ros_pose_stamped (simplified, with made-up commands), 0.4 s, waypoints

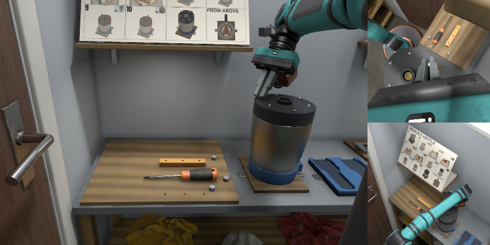R 486 148 242, -50 28 -82, 50 87 0, 8. Base. Camera -226 185 451, 89 22 -41, 25 -97 3
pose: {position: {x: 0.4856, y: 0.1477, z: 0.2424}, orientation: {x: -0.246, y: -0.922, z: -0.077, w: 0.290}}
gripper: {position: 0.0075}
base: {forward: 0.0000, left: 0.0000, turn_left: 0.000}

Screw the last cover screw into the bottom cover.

pose: {position: {x: 0.4853, y: 0.1478, z: 0.2427}, orientation: {x: -0.577, y: -0.760, z: -0.182, w: 0.239}}
gripper: {position: 0.0003}
base: {forward: 0.0001, left: 0.0000, turn_left: 0.000}
